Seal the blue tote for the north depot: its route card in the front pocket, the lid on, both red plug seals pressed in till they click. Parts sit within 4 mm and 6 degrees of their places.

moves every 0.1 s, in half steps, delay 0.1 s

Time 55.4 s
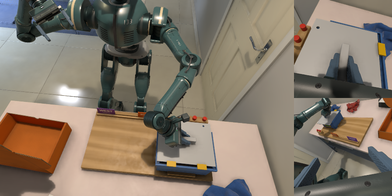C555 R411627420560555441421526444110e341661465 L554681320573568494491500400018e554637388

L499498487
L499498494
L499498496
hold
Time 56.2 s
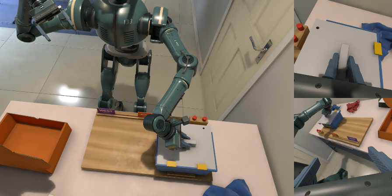C555 R411627421560555441421526444110e341661465 L554681318573568493491500400026e550637387

hold
hold
L500496500
L500488500
L502476500500502500500
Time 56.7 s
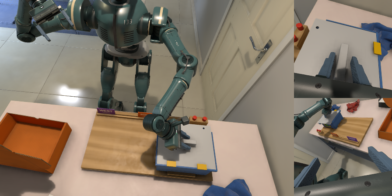C555 R411627421560555441421526444110e341661465 L554681317573568493491500400036e550637387

L503464503500504500500
L508460510500508500500
L513466515500514500500
L522480521500524500500
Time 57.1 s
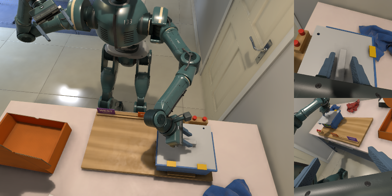C555 R411627421560555441421526444110e341661465 L554674318573568491488500401036e553633388

L529494527500530500500
L532500531498532498500
L530504531498534498500
L530506533500536500500
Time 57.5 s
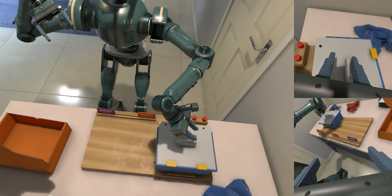C555 R411627421560555441421526444110e341661465 L561672325569567473464499407036e574631399

L530504533500534500500
L529504535498534498500
L529506535498536498500
L530506533500536498500
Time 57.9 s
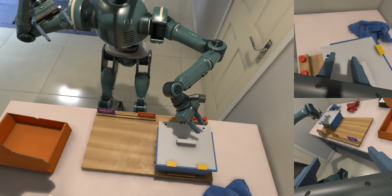C555 R411627421560555441421526444110e341661465 L567673332561566457443500418036e585632410

L528506533500534498500
L527506534500534500500
L527506534500534500500
L527506534498534500500
